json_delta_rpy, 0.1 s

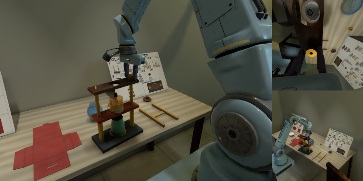R 541 -18 274, 0 0 -100, 95 31 0, 35. Camera -17 282 477, 78 -48 -40, -52 -85 -1

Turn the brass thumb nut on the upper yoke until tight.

{"arm": {"position": {"x": -1.9, "y": 3.3, "z": 0.0}, "rotation": {"roll": 0.0, "pitch": 0.0, "yaw": 12.8}}}
